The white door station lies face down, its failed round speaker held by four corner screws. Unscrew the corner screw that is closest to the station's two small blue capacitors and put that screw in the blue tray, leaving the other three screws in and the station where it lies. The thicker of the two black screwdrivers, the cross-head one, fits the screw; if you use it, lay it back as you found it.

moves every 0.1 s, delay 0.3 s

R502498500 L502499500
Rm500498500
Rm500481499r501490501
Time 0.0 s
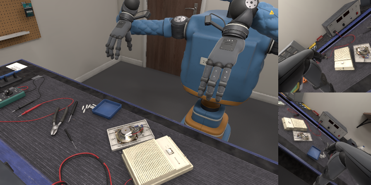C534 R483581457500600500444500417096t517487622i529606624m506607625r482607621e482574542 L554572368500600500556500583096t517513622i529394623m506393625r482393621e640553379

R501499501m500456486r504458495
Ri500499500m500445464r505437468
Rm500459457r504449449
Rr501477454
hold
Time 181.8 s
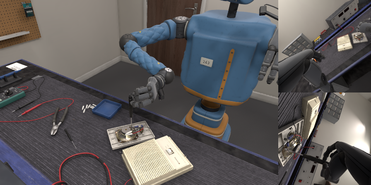C534 R492603390406515468527473408000t517535607i525556610m506545564r486543556e487581491 L602568383500600500556500583096t517513622i529394623m506393625r482393621e683551378

R499500503500481502500t504512495
R499500503499481502500
R499500503499481501500
R500500502499481501500e497504519
R500500502499481502500
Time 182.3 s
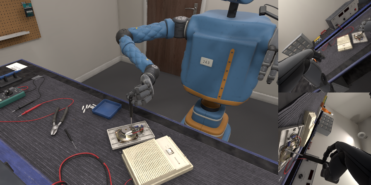C534 R493603390422513439557473422000t517535607i525556610m506545564r486543556e482579506 L602568383500600500556500583096t517513622i529394623m506393625r482393621e683550378

R500500502500484501500
R499500502500488501500
R500500502500489501500
R500501502500490501500
R499500502500491501500
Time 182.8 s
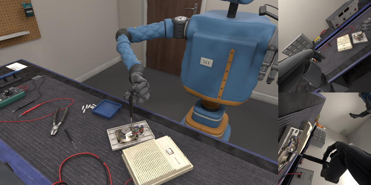C534 R493603390444510418578474444000t517535607i525556610m506545564r486543556e481582516 L602568383501600500556500583096t517513622i529394623m506393625r482393621e683551378

R499500501500491501500
R500500501500490501500
R501501501500488501500
R500500502500485501500
R499500502500482502500
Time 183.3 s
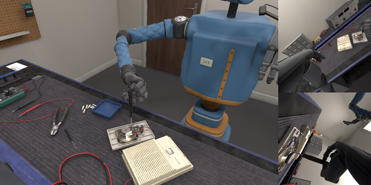C534 R493603390462508408589475461000t517535607i525556610m506545564r486543556e481583518 L602568383501600500556500583096t517513622i529394623m506393625r482393621e683551378

R499500501500481502500
R500500501500481502500
R500500501500482502500t505512495i499485488
R499501501500482502500
R499501501499482501500
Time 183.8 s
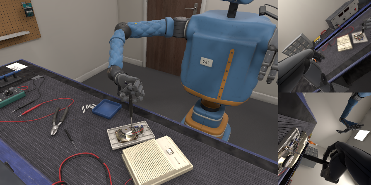C534 R493603390489507401597477488000t517535607i525556610m506545564r486543556e481572510 L602568383501600500556500583096t517513622i529394623m506393625r482393621e683550378

R499501500499482501500
R499501500500482502500e517509458
R501501500500486502500
R502501500500493501500
hold
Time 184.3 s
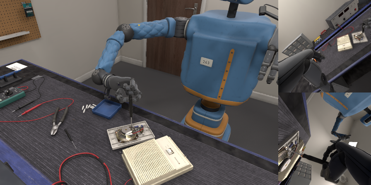C534 R493603391523506403596480522000t517535607i525556610m506545564r486543556e484571495 L602568383501600500556500583096t517513622i529394623m506393625r482393621e683551378

hold
hold
R501498500
R501495500
R501492500
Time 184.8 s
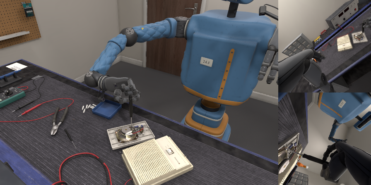C534 R494603391536507407592482534000t517535607i525556610m506545564r486543556e488573487 L602568383501600500556500583096t517513622i529394623m506393625r482393621e683550378

R501492501499501499500
R501493501499506499500t504510496i499486489
R502495501499512499500t502506498i499490492m500500499
R503496502500516499500i499491493
R503497502500518498500t502507497i499490493
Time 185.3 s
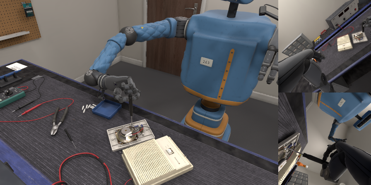C534 R494601391535507407592481534000t518535607i525556610m506545564r486543556e488572487 L602568382501600500556500583096t517513622i529394623m506393625r482393621e683550378

R502497501500520498500t502509497i499489493
R502497500501522498500t503511496i499488492
R503497500501524498500t503512495i499487491
R503498501500524498500t503513494i499486490
R502498502500519499500
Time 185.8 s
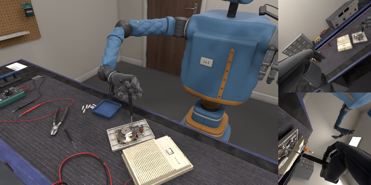C534 R493600390502507400598478500000t517534608i525555609m506545563r486543556e482567503 L602568383501600500556500583096t517513622i529394623m506393625r482393621e683550378

R502498501501513499500
R502498500500510499500t502509496i499489492
R502499500500509499500t502505498i499492494
R501499501500510499500e502522503
R502497501500510500500t502506498
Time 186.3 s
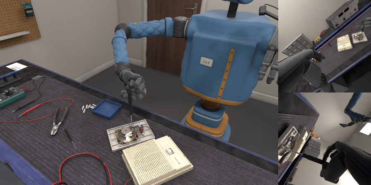C534 R493600390468509406591476466000t517534608i525555609m506545563r486543556e480575516 L602568383501600500556500583096t517513622i529394623m506393625r482393621e683550378

R502498501500509500500t502507498
R503498500499509499500t502506498i499493495
R502498500500510499500
R501498500501510500500
R501499501500509500500
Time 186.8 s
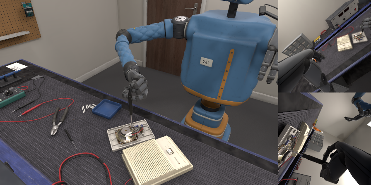C534 R493600390453510412584474452000t517533608i525555609m506545563r486543556e481584519 L602568383501600500556500583096t517513622i529394623m506393625r482393621e683550378

R501499501500510499500
R501498499500517498500
R502498498501525498500
R502500498502529498500t502508497i499492494m500500501
R502500499502530498500t502509497i499490494
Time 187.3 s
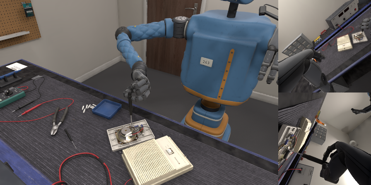C534 R492599390436511424571473436000t517533608i525555609m506545563r486543556e480579514 L602568383501600500556500583096t517513622i529394623m506393625r482393621e683550378

R502500499501530498500t502511496i499489493e518505451
R502500498500530497500t503512495i499488492
R501499498500529497500t503513494i499487490
R501500499501527498500t503514494i499486490
R501500499500525498500e527505461
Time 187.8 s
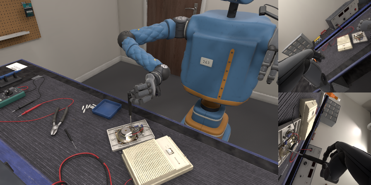C534 R492600390408515463532473409000t517534608i525555609m506545564r486543556e486579494 L602568383501600500556500583096t517513622i529394623m506393625r482393621e683550378

R500500499500523498500
R500499499500521498500
R500500499500520498500
R500500499500517499500
R500499500500515499500t503511495i499489492m500500499
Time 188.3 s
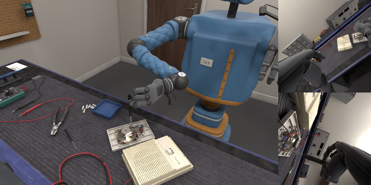C534 R491601391402519510485474405000t517534608i525555609m506545564r486543556e499582473 L602568382501600500556500583096t517513622i529394623m506393625r482393621e683551378

R500499501500509499500t502506497i499492494
R500499501500503500500t502506498i499493495
hold
hold
R500497501
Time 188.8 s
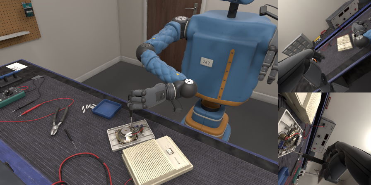C534 R491602391411522539456476413000t517534608i525555609m506545563r486543556e510584462 L602568382500600500556500583096t517513622i529394623m506393625r482393621e683550378

hold
R500498501
R500500501
R500501501
R500501502
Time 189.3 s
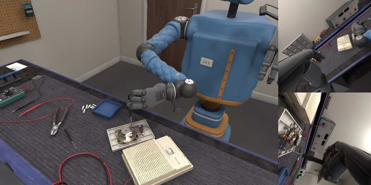C534 R491602391410522539457475413000t517534608i525555609m506545563r486543556e510584462 L602568382500600500556500583096t517513622i529394623m506393625r482393621e683550378

R500501502
R500501503
R500502502
R500502502t502508497i499492494
R501502501t502509496i499490493m500500501
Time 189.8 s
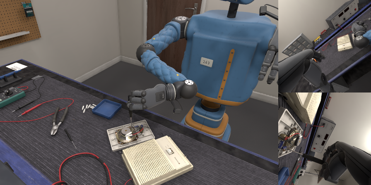C534 R491602391410522539457475413000t517534608i525555609m506545563r486543556e510585462 L602568382500600500556500583096t517513622i529394623m506393625r482393621e683550378

Rt502511495
Rt503512495i499488492
Rt504513494i499487491
Rt504514493i499486490
R500500502500497500500
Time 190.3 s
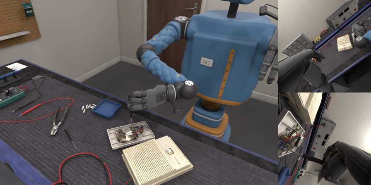C534 R492603391410521539457475413000t517534608i525555609m506545564r486543556e510585462 L602568382500600500556500583096t517513622i529394623m506393625r482393621e683550378

R500500502500494500500
R500501503500492500500
R500501503500489501500
R500500503500485501500e482496516
R500500503500483501500
R500501503499482502500
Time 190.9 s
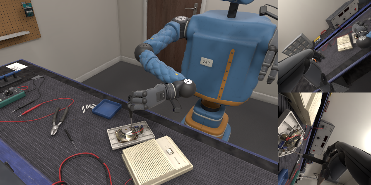C534 R492603391408521532463475410000t517534608i525555609m506545564r486543556e507585465 L602568382500600500556500583096t517513622i529394623m506393625r482393621e683551378

R500501503499482502500
R500500503500482501500
R500500503500481501500
R500501503499481501500e482493527
R500501503499481502500
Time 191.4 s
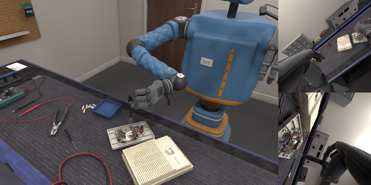C534 R492603391402518502493473404000t517534608i525555609m506545564r486543556e496583476 L602568383500600500556500583096t517513622i529394623m506393625r482393621e683551378

R501501503500482502500
R500500503500482501500
R500500503499481501500
R500501503499481502500
R500501503500481501500
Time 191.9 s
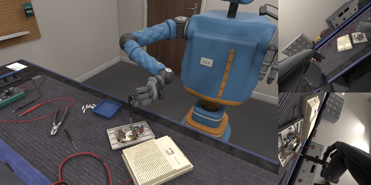C534 R492603390405516471524472407000t517534608i525555609m506545564r486543556e487580490 L602568383500600500556500583096t517513622i529394623m506393625r482393621e683551378

R500501503500481501500e493495525
R499500503499481502500
R499500503499481502500
R500501503500481501500
R500500502500482501500
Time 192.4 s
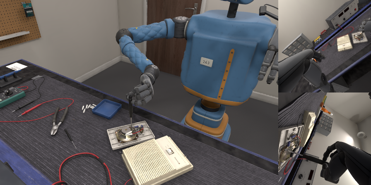C534 R492603390420513441554472421000t517534608i525555609m506545564r486543556e482578506 L602568383500600500556500583096t517513622i529394623m506393625r482393621e683550378

R500500502500485501500
R500500502499487501500
R499500502499489501500
R498501502500490501500e500505503
R499501502500490501500
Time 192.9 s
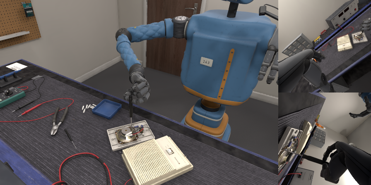C534 R493603390444510418578473444000t517534608i525555609m506545564r486543556e481582516 L602568383501600500556500583096t517513622i529394623m506393625r482393621e683550378

R500501501500490501500
R500501501500489501500
R500500501500486501500
R500500502500483502500
R500501502500481502500
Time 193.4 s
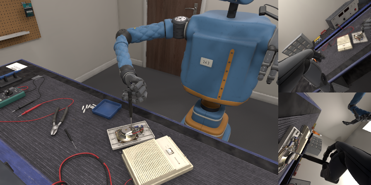C534 R493603390463508407589474462000t517534608i525555609m506545564r486543556e480582518 L602568383501600500556500583096t517513622i529394623m506393625r482393621e683551378

R499501501500481502500
R499501501500482502500
R499501501500482502500
R499501501500482502500
R499501501500482502500
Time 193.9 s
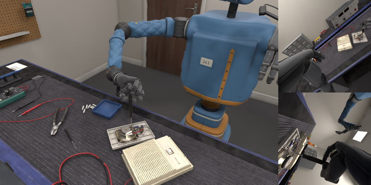C534 R493603391493506400597477492000t517534608i525555609m506545564r486543556e481571509 L602568383501600500556500583096t517513622i529394623m506393625r482393621e683551378

R499501501500482501500
R500501501500483501500
R501501500500489501500
R502501501500496501500
hold
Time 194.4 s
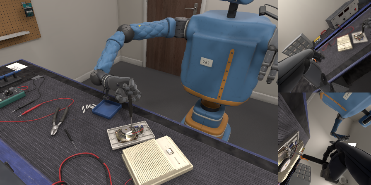C534 R493603391526506404595480525000t517534608i525555609m506545564r486543556e485572494 L602568383501600500556500583096t517513622i529394623m506393625r482393621e683551378

R501501501
hold
hold
R501498501
R500495500
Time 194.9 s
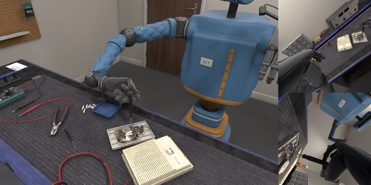C534 R494603391536506407592481534000t517534608i525555609m506545564r486543556e488574488 L602568383501600500556500583096t517513622i529394623m506393625r482393621e683551378

R500493500
R502492500500501500500
R502493501500506499500t504510496i499490493m500500499
R502495502500512499500t504506497i500493495
R502497502500516499500t504507497i500492495
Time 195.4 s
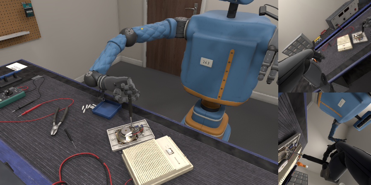C534 R493602391536507407592481534000t517534608i525555609m506545564r486543556e488573488 L602568382501600500556500583096t517513622i529394623m506393625r482393621e683551378

R502497502500518499500t503509496i499491494
R502497501500520498500t503510496i499490493
R503497501500522498500t503512495i499488492
R503497501501523498500t503513494i499487491
R503497501501524498500t503514493i499486490
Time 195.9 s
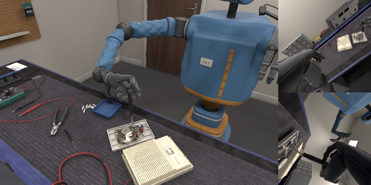C534 R493600390517507402597479515000t518534608i525555609m506545563r486543556e483569501 L602568383501600500556500583096t517513622i529394623m506393625r482393621e683551378

R502498501501519498500
R502500501501512499500e500514507
R501499500500509499500t503512495i499488492
R502498500499509499500t502508497i499491495
R501499501500510500500t502506497i499493495
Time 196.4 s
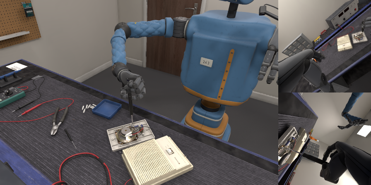C534 R493600390473509404593475472000t518534608i525555609m506545563r486543556e480574516 L602568383501600500556500583096t517513622i529394623m506393625r482393621e683551378

R501498501500509500500t502507497i499492495
R503497501500508499500
R503497501500508499500
R502498500500509500500i499493495
R501498500500509500500
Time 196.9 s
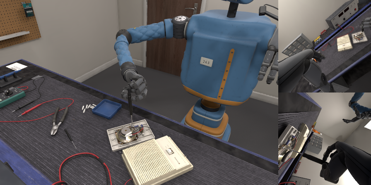C534 R492600390457510410586474456000t518534608i525555609m506545563r486543556e481585519 L602568383501600500556500583096t517513622i529394623m506393625r482393621e683550378

R501499500500509500500
R501499501500509499500
R502499500500509499500
R502498499501516499500
R502498499501525498500
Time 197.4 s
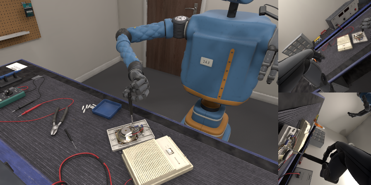C534 R492600390443510418578473443000t518534608i525555609m506545563r486543556e481581517 L602568383501600500556500583096t517513622i529394623m506393625r482393621e683550378

R502499499501529498500t502508497i499492495
R502501498502530498500t502509496i499490493m500500501
R502500498501530497500t503511495i499489492e517505451
R502500499501530497500t503512495i499488492
R501499499501528498500t503513494i499487491
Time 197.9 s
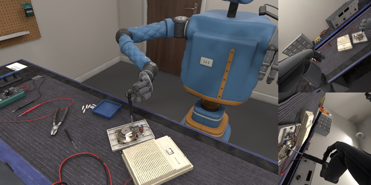C534 R492600390419513443552472419000t518534608i525555609m506545563r486543556e482580504 L602568383501600500556500583096t517513622i529394623m506393625r482393621e683550378

R501500499501527498500t503514493i499486490
R501500499500525498500
R501499498500524498500e527504465
R500500499500522498500t503513494i499487491
R500500499500519499500t503514493i499486490
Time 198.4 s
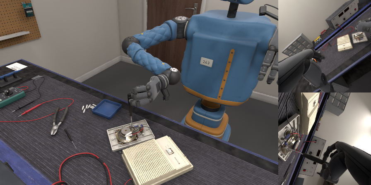C534 R491601391402518488507473404000t518534608i525555609m506545564r486543556e493583480 L602568382501600500556500583096t517513622i529394623m506393625r482393621e683550378

R500500500500517499500
R500499500500515499500t503511495i499489492m500500499
R500499500500509499500t502507497i499492495
Rt502506497i499493495
hold
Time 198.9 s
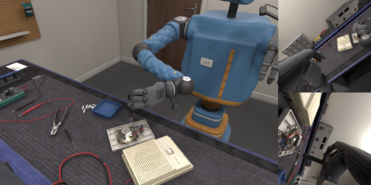C534 R491602391407521531464475410000t518534608i525555609m506545564r486543556e506586465 L602568382501600500556500583096t517513622i529394623m506393625r482393621e683551378

Rt502506498
hold
R499497503
R498494504
R498495504
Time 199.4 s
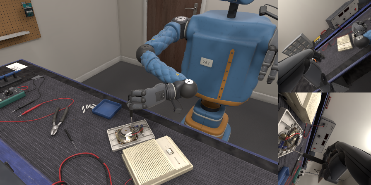C534 R491602391411522539456475413000t518534608i525555609m506545563r486543556e510586462 L602568382500600500556500583096t517513622i529394623m506393625r482393621e683551378

hold
hold
hold
R500500502
R500501502
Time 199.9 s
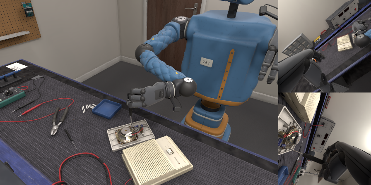C534 R491601392410522539457475413000t518534608i525555609m506545563r486543556e509585463 L602568382500600500556500583096t517513622i529394623m506393625r482393621e683551378

R500501501
R500501501
R500501502
R500501502
R500502502
R500502502
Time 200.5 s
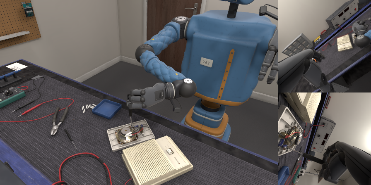C534 R491602392410522539457475413000t518534608i525555609m506545563r486543556e509586463 L602568382500600500556500583096t517513622i529394623m506393625r482393621e683551378

R500502502t502507497
R500502502t502509496i499491494m500500501
Rt502510496i499490493
Rt503511495i499489492
Rt503513494i499487491
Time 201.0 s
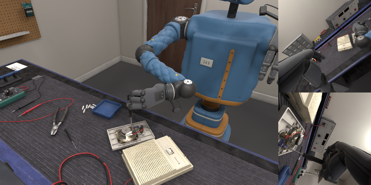C534 R491603392410522538457475413000t518534608i525555609m506545563r486543556e509587463 L602568382500600500556500583096t517513622i529394623m506393625r482393621e683551378

Rt503514494i499486491
hold
R500501502500498500500
R501501502500495500500
R501501502500491501500
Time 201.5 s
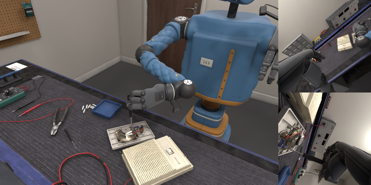C534 R491603392410522538457475413000t517534608i525555609m506545564r486543556e509587463 L602568382500600500556500583096t517513622i529394623m506393625r482393621e683551378

R500501502500488501500e486497513
R499501503500485501500
R500501503500483501500
R500501502500482501500
R500501502500482501500
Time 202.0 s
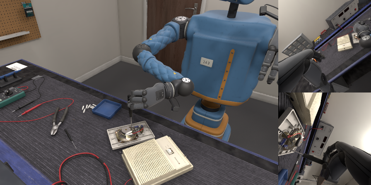C534 R491603392406521527468474409000t517534608i525555609m506545564r486543556e504586467 L602568382500600500556500583096t517513622i529394623m506393625r482393621e683551378

R500501503500482502500
R500501503500481502500
R500501502500481501500e483493526
R500501502500481501500
R500501503500481502500
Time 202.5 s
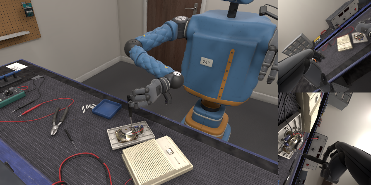C534 R491603392402518495499472404000t517534608i525555609m506545564r486543556e494585480 L602568382500600500556500583096t517513622i529394623m506393625r482393621e683550378

R500501503499481502500
R500500502499482501500
R500500502500482501500
R500500502500481502500e491494527
R500500502500481502500
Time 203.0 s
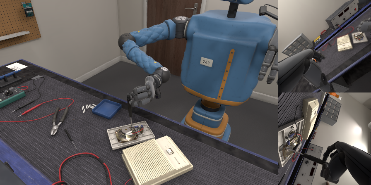C534 R491603391409515462533472410000t517534608i525555609m506545564r486543556e485582495 L602568383500600500556500583096t517513622i529394623m506393625r482393621e683551378

R500500502500481502500
R500500502499481501500
R500500502499481501500
R500500502499482502500
R501500502500485501500
